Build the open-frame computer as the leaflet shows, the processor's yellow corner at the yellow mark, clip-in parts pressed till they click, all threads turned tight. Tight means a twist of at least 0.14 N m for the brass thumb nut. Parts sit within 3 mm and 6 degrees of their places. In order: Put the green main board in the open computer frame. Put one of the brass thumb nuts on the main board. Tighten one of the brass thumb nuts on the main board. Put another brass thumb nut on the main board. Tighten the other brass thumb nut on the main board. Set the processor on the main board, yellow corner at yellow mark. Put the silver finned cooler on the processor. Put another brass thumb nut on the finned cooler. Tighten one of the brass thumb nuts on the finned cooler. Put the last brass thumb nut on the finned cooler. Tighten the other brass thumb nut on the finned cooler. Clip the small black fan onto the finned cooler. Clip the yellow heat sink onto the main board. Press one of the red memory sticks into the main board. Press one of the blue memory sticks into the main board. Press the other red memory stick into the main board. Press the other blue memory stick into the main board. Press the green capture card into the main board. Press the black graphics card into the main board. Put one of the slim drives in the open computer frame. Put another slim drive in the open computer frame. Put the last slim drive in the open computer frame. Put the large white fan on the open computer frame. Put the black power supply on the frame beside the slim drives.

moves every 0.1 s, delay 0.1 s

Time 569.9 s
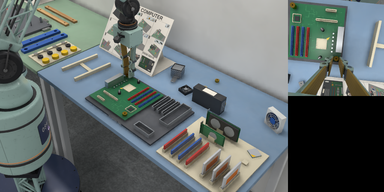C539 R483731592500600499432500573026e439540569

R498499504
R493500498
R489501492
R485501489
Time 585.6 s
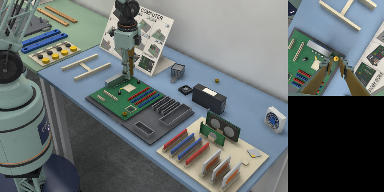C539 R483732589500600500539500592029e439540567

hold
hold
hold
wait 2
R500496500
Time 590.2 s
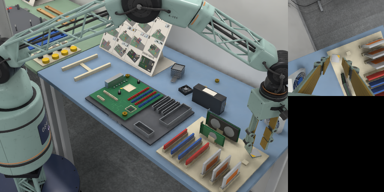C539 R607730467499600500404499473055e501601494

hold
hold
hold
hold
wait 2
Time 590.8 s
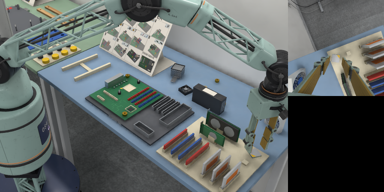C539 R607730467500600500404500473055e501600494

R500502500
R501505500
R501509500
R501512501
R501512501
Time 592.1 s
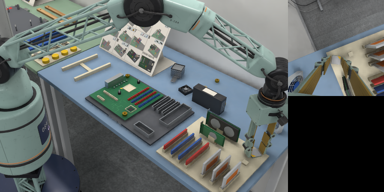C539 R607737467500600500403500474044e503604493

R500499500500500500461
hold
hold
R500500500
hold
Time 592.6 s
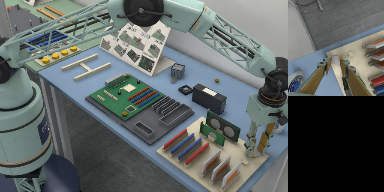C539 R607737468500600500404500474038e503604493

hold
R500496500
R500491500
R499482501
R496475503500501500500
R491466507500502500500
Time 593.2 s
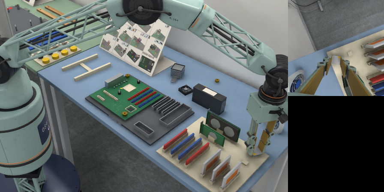C539 R607733468500600500404500474038e502602494

R485461512500503500500
R477463519500505501500
R469470525500508502500
R462480531500510502500
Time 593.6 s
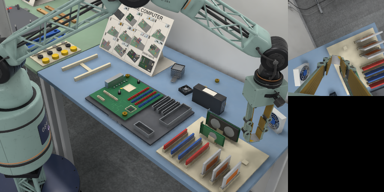C539 R601719472502600500402502478038e494588497

R458488534501510502500
R456494536501510502500
R455497537501511502500
R454498537501511503500
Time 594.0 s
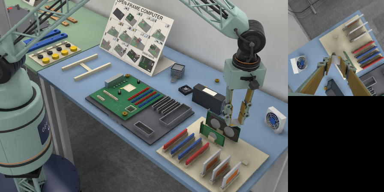C539 R585713486502600499400502493038e482570506

R454498537501511503500
R454499537501511503500
R454501537501511502500
R455504537501511502500
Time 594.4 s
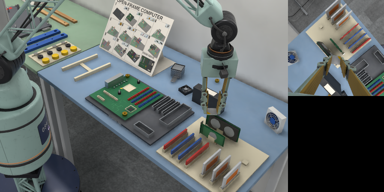C539 R565712501502600499400502509038e470557515

R455506537502511502500
R456508536502511502500
R455510536502511502500
R455510536501511502500
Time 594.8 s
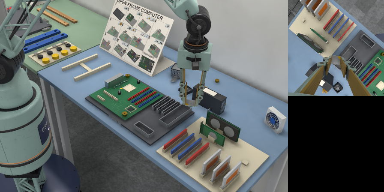C539 R547714517502600499403502525038e460548523

R455510536501511502500
R456510536501511502500
R456511536501510502500
R456511537501510502500
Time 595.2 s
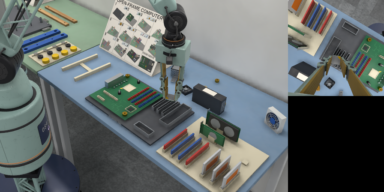C539 R528719532502600499409502541038e452542531

R456510537502511502500
R455510536502511502500
R456511536502511502500
R456511537502511502500
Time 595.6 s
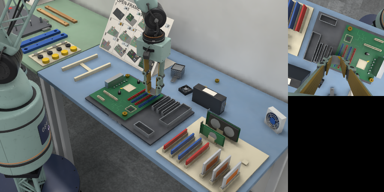C539 R509723547502600499416502554038e445539539

R456510536501511502500
R460509532501509502500
R466509527502508502500
R476507519502506502500
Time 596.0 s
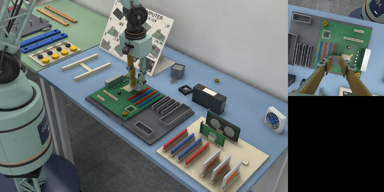C539 R492727561502600498425503566038e440537549

R486504512
R494502505502501502500
hold
hold
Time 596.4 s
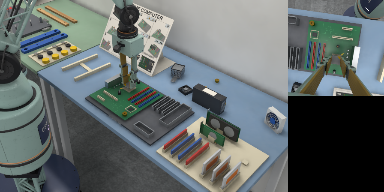C539 R484729567500600499429501570038e438537553

hold
hold
hold
hold
R500502501
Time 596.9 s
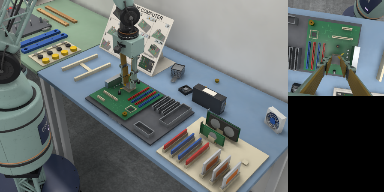C539 R484729567500600500429500571038e439537552

R500504501
R500506501499501499500
R500506500
R500506500
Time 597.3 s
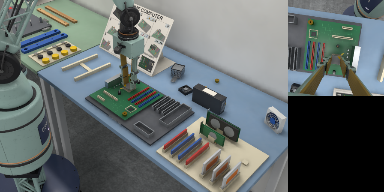C539 R484731567500600500429500571038e440538553

R500504500
R500502500
hold
hold
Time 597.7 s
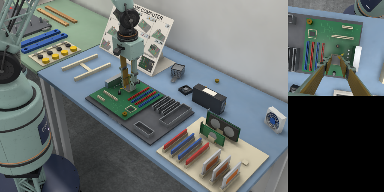C539 R484733567501600499430501571038e442539554

hold
R500500500500500500510
R500500500500500500508
hold
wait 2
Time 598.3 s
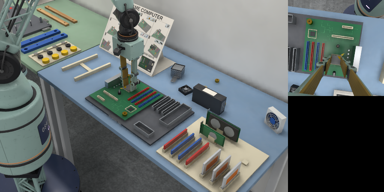C539 R484733567500600500430501571046e442539554

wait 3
R500494500
R500488500
R500480500
R500478500
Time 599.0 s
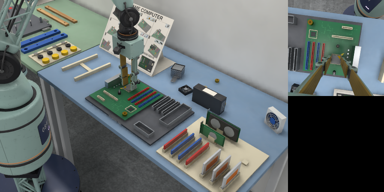C539 R484730567501600500430501571046e439537553

R500479500
R500485500
R501492500
hold
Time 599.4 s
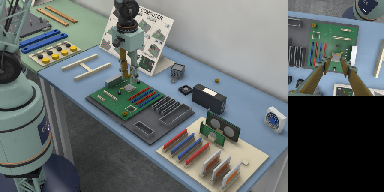C539 R485722567501600500430501571046e432533551

R500501500
hold
hold
hold
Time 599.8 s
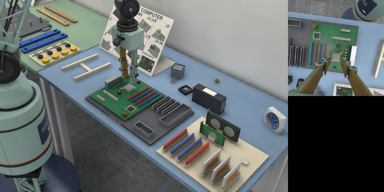C539 R484721567501600499430501571046e431532551

B497503500
B489511500
B478522500
B467532501
B460538501
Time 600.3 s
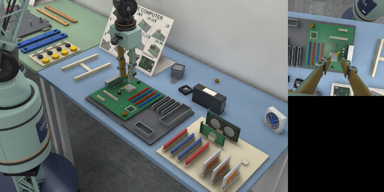C539 R479721573500600500430500571046e424533558

B458540500
B461538500
B468532500
B478522501
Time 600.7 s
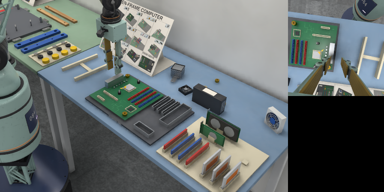C539 R464721588501600499430501571046e411532571

B489511500
hold
hold
R500500500501500501500
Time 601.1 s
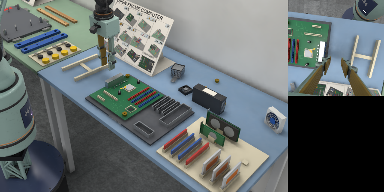C539 R458721594501600499430501571046e404532578

hold
hold
hold
R505498500500499500526
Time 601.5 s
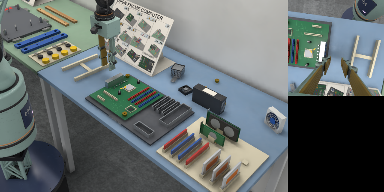C539 R458721594500600500430500571046e405533577

R512495501
R524490502500497500500
R534486503500496500500
R544482504500495500500
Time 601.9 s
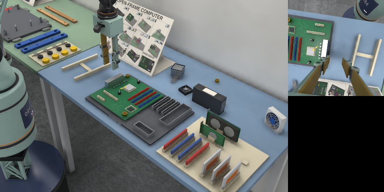C539 R463719594500600500428500570062e406533577

R549479505500494500500
R552478505500494500500
R552478505500494499500
R552479505500494499500
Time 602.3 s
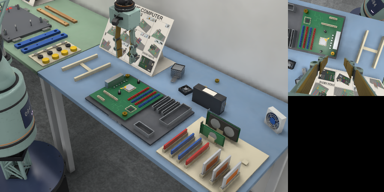C539 R485709596499600500422499563072e413536576

R552478505500494498500
R553479504500494498500
R552479504500494498500
R553479505500494498500
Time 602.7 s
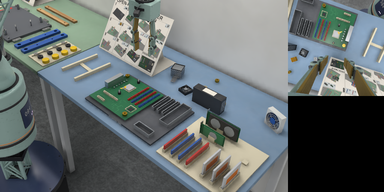C539 R504701598499600500417499556072e419540576

R552480505500494498500
R553481505500494498500
R552484505500494498500
R548490505500494498500
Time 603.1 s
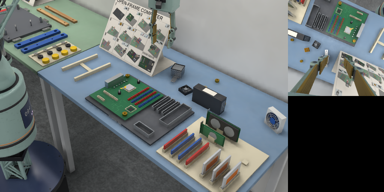C539 R525693600499600500413499549072e429546577

R541496504500495498500
R528500502500497498500
R517502501500498498500
R508502501
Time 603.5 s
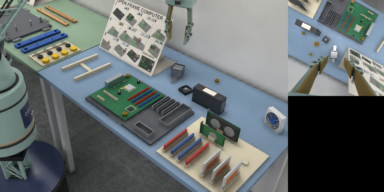C539 R542690601498600500410498543072e439555578

hold
hold
hold
hold
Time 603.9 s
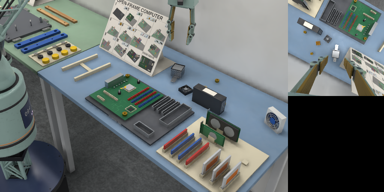C539 R544690602500600500409500542072e440555578

hold
hold
R500503500
R501508500
R501516500
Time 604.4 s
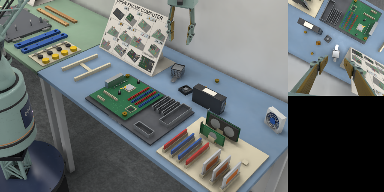C539 R544690602500600500409500542072e440555578

R501523499
R500529499
R500532500
R500534500
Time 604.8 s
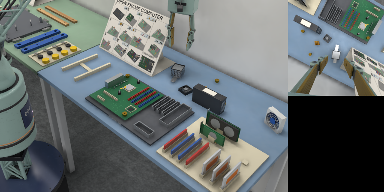C539 R544699601500600500409500542072e443558579

R500535500
R500535500
R500535500
R500533500
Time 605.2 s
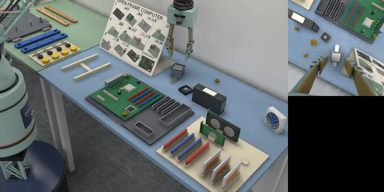C539 R544714601499600500409500542072e449564580

R499531500
R500527500
R500520500
R500512500
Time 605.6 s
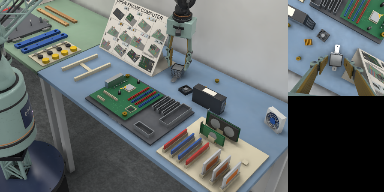C539 R544727602500600500409500542072e454570581

R500507500
R500502500
hold
hold
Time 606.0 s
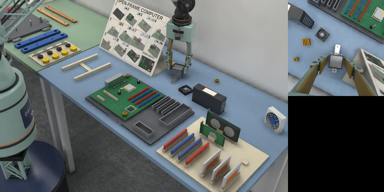C539 R544731602500600500409500542072e455571582

R500500500500500500460
R500500500500500500460
R500500500500500500460
R500500500500500500460
R500500500500500500460
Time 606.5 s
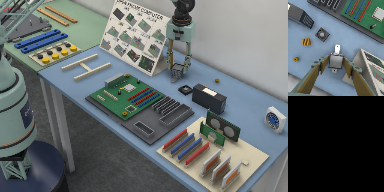C539 R544731602500600500409500542059e455571582

R500500500500500500490
R500500500500500500490
R500500500500500500490
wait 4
R500496500
R500492500
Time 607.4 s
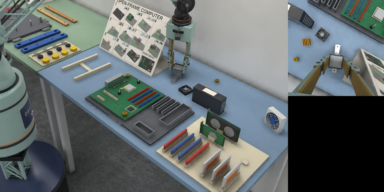C539 R544731602500600500409500542055e455571582

R499482499
R498474499
R495463497500501501500
R491458495500502501500
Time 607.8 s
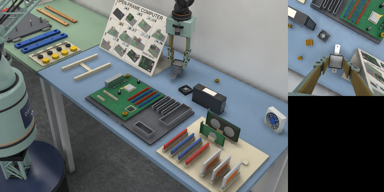C539 R544723601501600500409501542055e452568581

R483458491500503501500
R476464487500504501500
R468477481500506501500
R460490477500507501500
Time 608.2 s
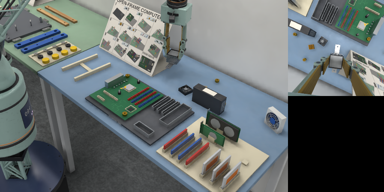C539 R536707597501600500411501546055e442557578

R455503475500508501500
R452509474500508502500
R451512473499508502500
R451512473499509502500
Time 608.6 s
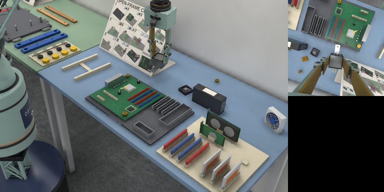C539 R517708586502600501417501556055e430546571

R451512473499509502500
R452513472499508503500
R456512475499507502500
R462511479499507502500
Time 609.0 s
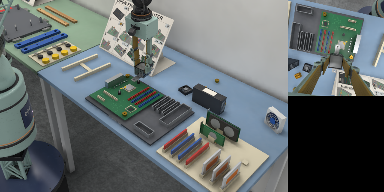C539 R497714575502600501425501566055e421540566

R473507486499505502500
R484505491499503502500
R493502496
hold
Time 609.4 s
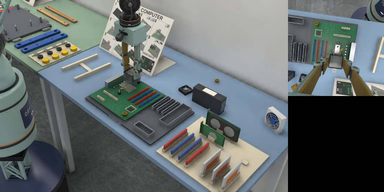C539 R487717569501600500429500571055e417537563

hold
hold
hold
hold
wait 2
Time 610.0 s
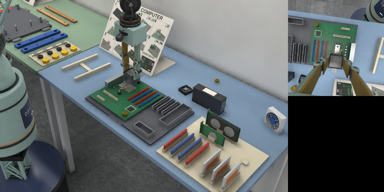C539 R487717569500600500429500571055e417537563

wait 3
R498500497
R496501495
R493502493
R492502493
R494504495
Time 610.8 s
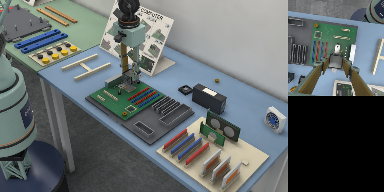C539 R486718568500600500429500571055e417537562

R497506497
R499509499
R500510500
R500510501
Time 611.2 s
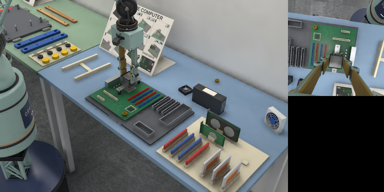C539 R484720566500600500429500571055e418538561

R500507500
R500503500500500500500
hold
hold
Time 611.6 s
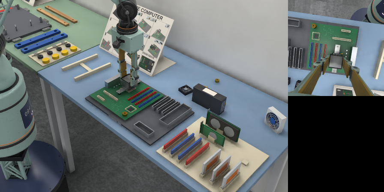C539 R484723566500600500429500571055e421539561

R500501500500500500511
hold
hold
hold
hold
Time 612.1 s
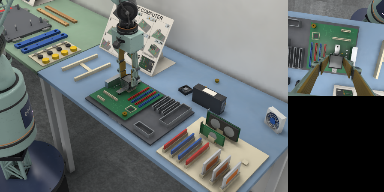C539 R484724566500600500429500571066e421539561

hold
R500497500
R500492500
R500484500
R501478500
